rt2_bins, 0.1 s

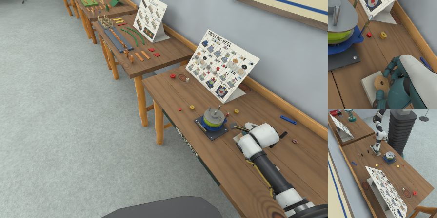R 388 -471 874, 0 0 -100, 82 -57 0, 18, tips 17 24 107, 17 69 108, 6 45 64, -10 41 58, -21 41 52. Base. Camera 67 -19 1555, 64 -11 -76, -18 -98 0

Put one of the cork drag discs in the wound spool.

0 130 129 139 128 128 128 248 128 128 128 128 128 128 128 128 128 128 128 128 128 128 128 128 128 128
